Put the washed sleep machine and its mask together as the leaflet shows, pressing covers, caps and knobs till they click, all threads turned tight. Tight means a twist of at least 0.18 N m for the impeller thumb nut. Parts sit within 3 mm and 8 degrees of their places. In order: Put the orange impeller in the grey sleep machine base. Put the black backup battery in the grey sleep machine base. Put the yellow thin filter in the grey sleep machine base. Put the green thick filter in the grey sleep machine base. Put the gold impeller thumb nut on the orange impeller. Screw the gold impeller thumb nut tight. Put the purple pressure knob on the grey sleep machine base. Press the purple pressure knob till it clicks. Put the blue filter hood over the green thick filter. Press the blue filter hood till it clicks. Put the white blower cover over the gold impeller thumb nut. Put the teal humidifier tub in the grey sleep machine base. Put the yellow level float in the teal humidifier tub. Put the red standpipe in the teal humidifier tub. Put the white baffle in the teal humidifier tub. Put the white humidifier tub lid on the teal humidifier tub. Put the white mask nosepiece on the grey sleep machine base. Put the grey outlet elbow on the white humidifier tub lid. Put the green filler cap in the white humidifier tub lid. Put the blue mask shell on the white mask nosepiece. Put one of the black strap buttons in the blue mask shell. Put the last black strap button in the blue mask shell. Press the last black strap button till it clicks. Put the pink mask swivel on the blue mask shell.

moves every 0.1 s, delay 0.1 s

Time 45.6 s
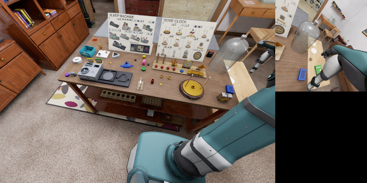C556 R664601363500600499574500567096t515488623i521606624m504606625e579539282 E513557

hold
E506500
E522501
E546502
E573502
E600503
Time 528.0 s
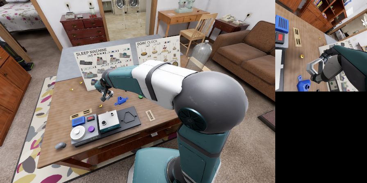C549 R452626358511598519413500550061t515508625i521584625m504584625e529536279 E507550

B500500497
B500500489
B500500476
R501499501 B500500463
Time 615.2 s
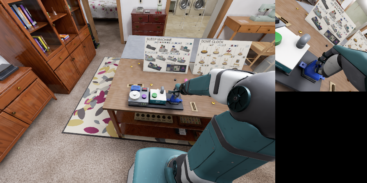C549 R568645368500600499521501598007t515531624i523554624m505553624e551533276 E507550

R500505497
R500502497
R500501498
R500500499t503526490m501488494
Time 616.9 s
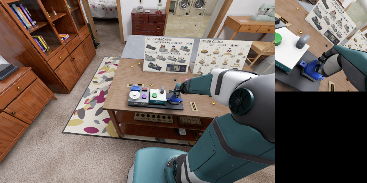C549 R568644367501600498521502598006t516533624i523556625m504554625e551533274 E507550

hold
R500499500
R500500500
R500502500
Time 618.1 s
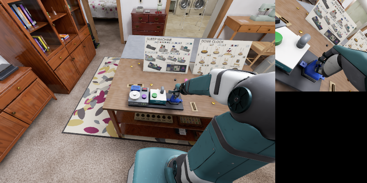C549 R568645367500600498521502598007t515532624i524554625m504554625e551533275 E507550

R500502500t500504499i500498499m500498499
Rt500499500i500502500m499502500
Rt500497499i500504500m499504499
Rt500495500i501509501m499508500
Rt500493500i501513501m500512501
Rt500496500i500515501m502509501
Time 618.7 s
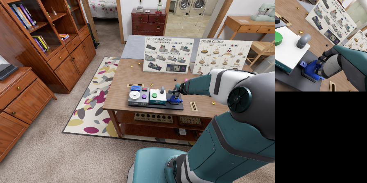C549 R568645367500600498521502598016t515528624i524558624m503560624e551533275 E507550

Rt500499500i500514501
Rt500501500m503501500
Ri500499500m501501500
Rt500501500i500495500m501501500
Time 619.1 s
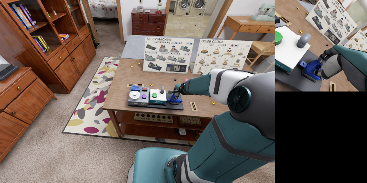C549 R568645367500600498521502598029t515525624i524573625m506567625e551533276 E507550

R500499500
R500496500
R500491500
R500486500
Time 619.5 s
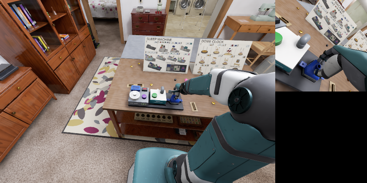C549 R568644367500600498521502598026t515526624i524567625m506568625e551533275 E507550

R500481500
R500479500
R500483500
R500488500
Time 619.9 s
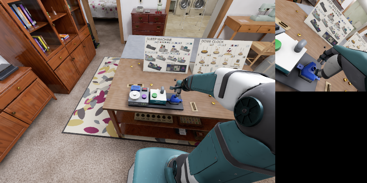C549 R568636367500600498521502598026t515526624i524567625m506568625e550532270 E507550

hold
hold
hold
hold
R502502507t500498500i500502500m500502500
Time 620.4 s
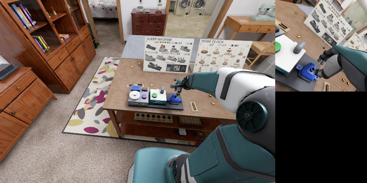C549 R568634367500600498521502598026t515526624i524567625m506568625e550532268 E507550

R505504515
R509508527500501500500
R513510537501501500500
R516513545501501500500
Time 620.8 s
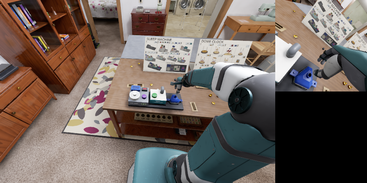C549 R571637376500600498521502598030t515524624i524569625m506569625e551533275 E507550

R518514550501502500500
R519514552
R519515552502502500500
R520515552
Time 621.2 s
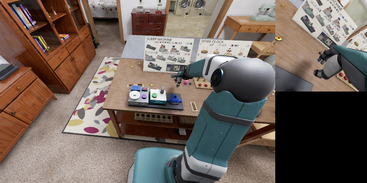C549 R578643397500600498523502597030t515524624i524569625m506569625e556540295 E507550

R520514551502501500500
R519513547502501500500
R517511541502501500500
R513508530
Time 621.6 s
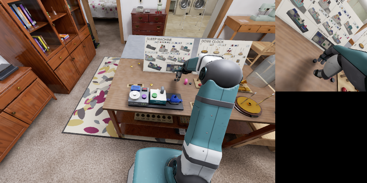C549 R586649418500600499526501597030t515524624i524569625m506569625e562552313 E507550

R509505519501501500500
R505502509
hold
hold
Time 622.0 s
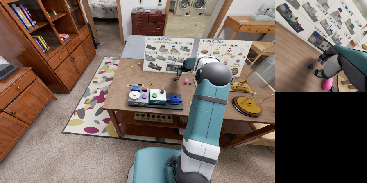C549 R589651425500600499527501596030t515524624i524569625m506569625e564559320 E507550

hold
hold
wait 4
R498503501
R495507502500499500500
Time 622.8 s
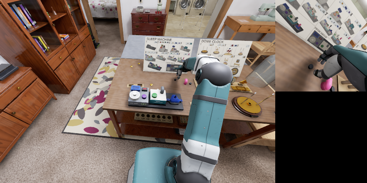C549 R589651425500600500527500596030t515524624i524569625m506569625e564559320 E507550

R493511503
R493514502500499500500
R495515501500499500500
R497514501
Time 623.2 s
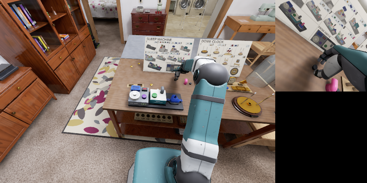C549 R586656426500600500525500597030t515524624i524569625m506569625e564561322 E507550

R499510501
R499506500
hold
R500501500
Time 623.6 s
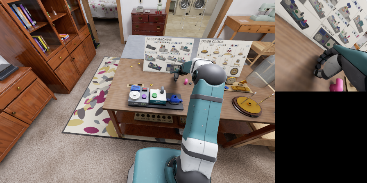C549 R586660426500600500525500597030t515524624i524569625m506569625e564563323 E507550

hold
hold
R500499500t500505500i500495500m500496500
hold
Rt500505500i500495500m500496500
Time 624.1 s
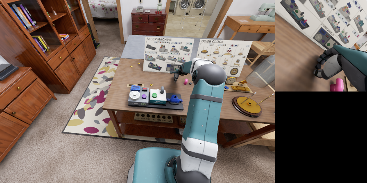C549 R586660426500600500525500597028t515525624i524568625m506569625e564563324 E507550

Rt500504500i500495500m500496500
Rt500504500i500495500m500496500
Rt500504500i500495500m500496500
Rt500504500i500495500m500496500
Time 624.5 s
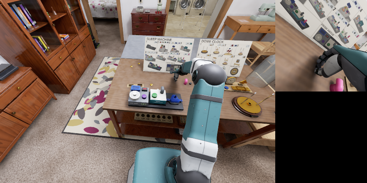C549 R586660426500600500525500597016t515531624i524562625m506563625e564563324 E507550

Rt500499500i500500499m500496500
Ri500501499m500498500
Rt501507498i499496499m500499499
Rt501514496i499493499m500497498
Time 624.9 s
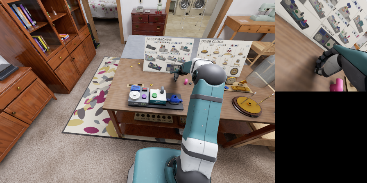C549 R586660427500600500525500597015t515530625i524560625m506560625e564563324 E507550

Rt501511497i499494499m500498499
Rt501511497i499494498m500496498
Ri499493498
hold
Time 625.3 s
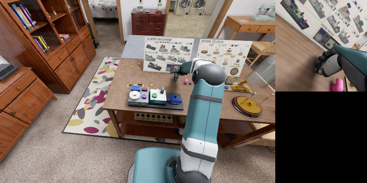C549 R586660427500600500525500597011t515533624i524559626m506560625e564563324 E507550

hold
Rt502511497
hold
R500501500
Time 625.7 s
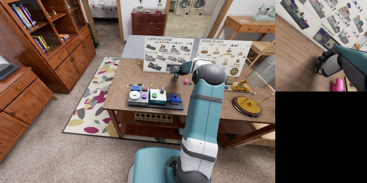C549 R586660427500600500525500597011t515533624i525559626m506560625e564563324 E507550

hold
hold
R499498500
R499494499
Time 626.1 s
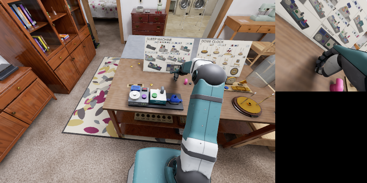C549 R586660427500600500525500597011t515533624i525559626m506560625e564563324 E507550

R497487493
R493482486500499500500
R486480473
R481481462500498500500
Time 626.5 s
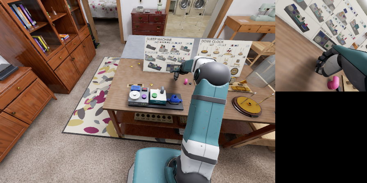C549 R583654422500600500524500597011t515533624i525559626m506560625e563559320 E507550

R478482453500498500500i498493497
R477483448499498500500t503513496i498492497m500495498
R476484445499498500500t503515495
R476485445499497500500i498491497
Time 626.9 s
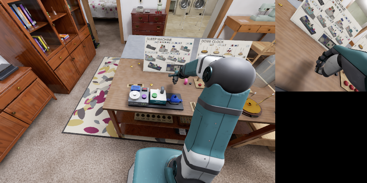C549 R574646402500600501521499598011t515533624i524558625m507560625e557545304 E507550

R475489445499497500500
R474493447499497501500m499494498
R473499451498496501500
R474503457498496500500
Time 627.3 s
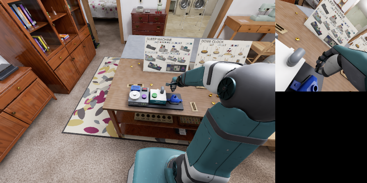C549 R564642378500600501517499599010t515534624i524559625m506560625e552535283 E507550

R480505468499496500500
R487503480
R493502490499499501500
hold
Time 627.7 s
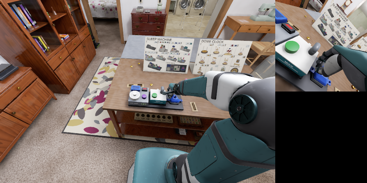C549 R557644366500600501512499599010t515534624i524559625m506560625e549532272 E507550

hold
R499500501
hold
hold
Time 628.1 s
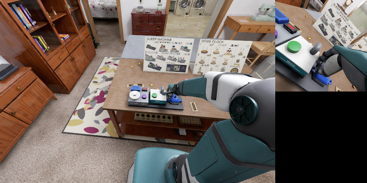C549 R556644366500600500512500599010t515534624i524559625m506560625e549532271 E507550

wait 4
Ri498490496m500495498
R500501500
R500503500
R500506499500499499500
R500508499
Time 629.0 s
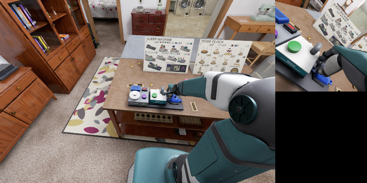C549 R556644366499600500512500599010t515534624i524558625m506560625e549532272 E507550

R500509500
R500509500
R500507500
R500505499
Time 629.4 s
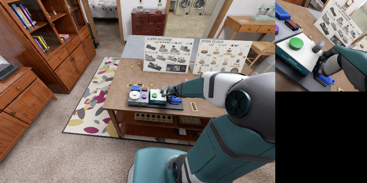C549 R556648366500600500511500599010t515534624i524558625m506560625e549533275 E507550

hold
R501501500
hold
hold
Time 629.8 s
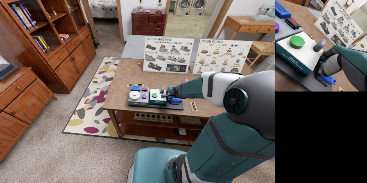C549 R556649366500600500511500599010t515534624i525558625m506560625e550533276 E507550

R500501500
R500502500
R500503500
R500504500
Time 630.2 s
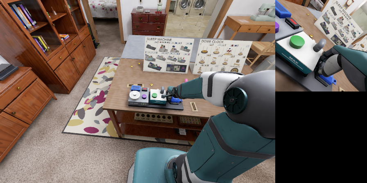C549 R556649366500600500511500599010t515534624i525558625m506560625e550533276 E507550

R500505500
R500505500
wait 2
Rt501507498i499495498m500498499
Rt500501500i500500501m500500501
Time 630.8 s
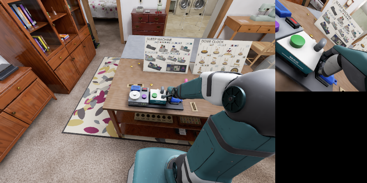C549 R556650366500600500511500599010t515533624i525558625m506559624e550533277 E507550

Rt500498500i500502500m500502500
Rt500496500i500504500m500505501
Rt500493500i500509500m500509501
Ri500510500m500509501
Rt500497500i499507500m500505500
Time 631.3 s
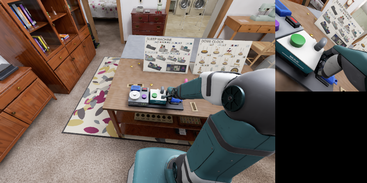C549 R556651366500600500511500599023t515527624i525564625m506565625e550533277 E507550

Ri499502500m500501500
R500499500
R500498500
R500494500
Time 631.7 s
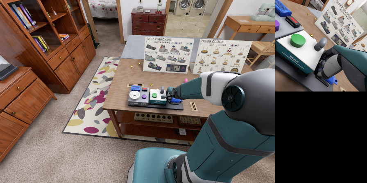C549 R556651366500600500511500599028t515526624i524568625m506568625e550533277 E507550

R500490500
R500488500
R500489500
R500492500
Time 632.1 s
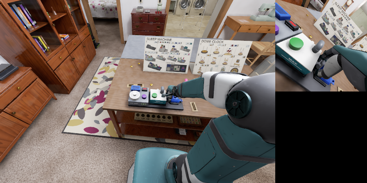C549 R556647366500600500511500599027t515526624i524568625m506568625e549533274 E507550

hold
hold
hold
Rt500505500i500495500m500496500
hold
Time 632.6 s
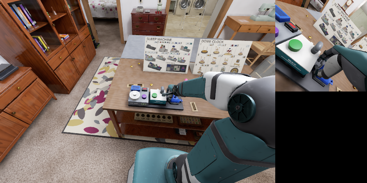C549 R556645366500600500511500599027t515526624i524568625m506568625e549532273 E507550

Rt500505500i500495500m500496500
Rt500504500i500495500m500496500
Rt500504500i500495500m500496500
Rt500504500i500495500m500496500
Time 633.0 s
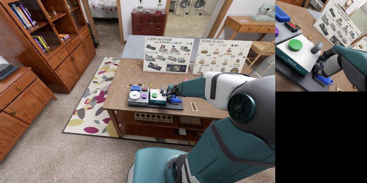C549 R556645366500600500511500599016t515531624i524562625m506563625e549532273 E507550

Rt500504500i500495500m500496500
Rt500504500i500495500m501496500
Rt500504500i500495500m501496500
Rt500504500i500494500m500495500
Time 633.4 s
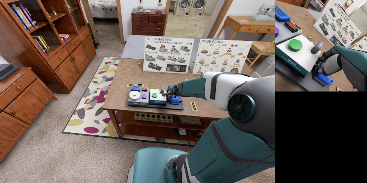C549 R556645366500600500511500599006t515536624i524556626m506558625e549532273 E507550

Rt500504500m500495500
Rt500505500m500495500
R500499500501500500500t500503499i499497499m500499499
R500497500503500500500t501513495i498493497m499494497
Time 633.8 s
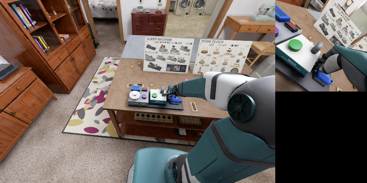C549 R556645366500600500511500599000t515540625i524551626m507552625e549532273 E507550

R500498500504500500500t502517493i498492496m499493496
R501500500505500500500t501508498i499496499m500497499
R501504500t501502500i499499500m500500501
R500507499501500500500
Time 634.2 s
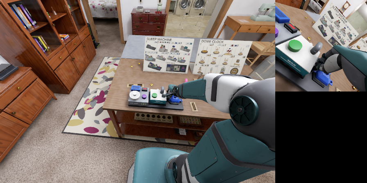C549 R556645366501600505511495599000t515544623i524550625m506551624e549532271 E507550

R500508500t500502499i499498499m500499500
R500507500
R500508500t501512496i499495498m499495497
R501509500500500500500t503524489i497490495m499489494
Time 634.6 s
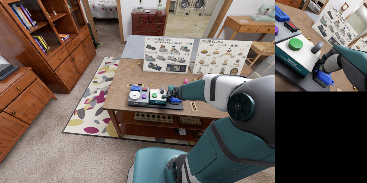C549 R556646366501600507511493599000t515542624i523549625m506551625e549533273 E507550

R501510500t504530484i496487493m498486492
Rt503524487i497491495m499490494
Rt503521489i498493496m497492495
Rt504527485i497490494m496489494
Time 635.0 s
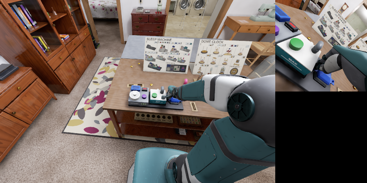C549 R556647366501600507512493599000t515544623i523547625m508549624e549533274 E507550

Ri497488494m497489493
R501507502
R501505501i494490495
R501503500t502526487
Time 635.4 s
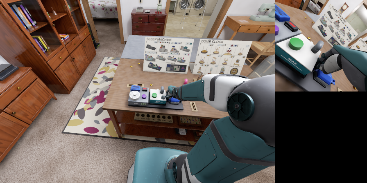C549 R556647366501600507512493599000t517546622i526547624m508548623e549533274 E507550

R501499500
R501496499
R501493500t502523489i494490496m497490495
R500494500t502524487i493489495m497489494
